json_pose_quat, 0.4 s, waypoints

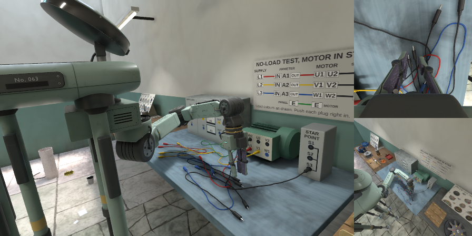R 548 -197 62, -2 -13 -99, -99 15 0, 26. Base. Camera 39 -646 437, 49 84 -23, 85 -51 -8
{"arm": {"position": [0.548, -0.197, 0.062], "rotation": [0.049, 0.650, -0.757, 0.043], "gripper": 0.026}, "base": [0.000, 0.000, 0.000]}

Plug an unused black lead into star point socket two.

{"arm": {"position": [0.559, -0.179, 0.072], "rotation": [0.059, 0.695, -0.714, 0.060]}}
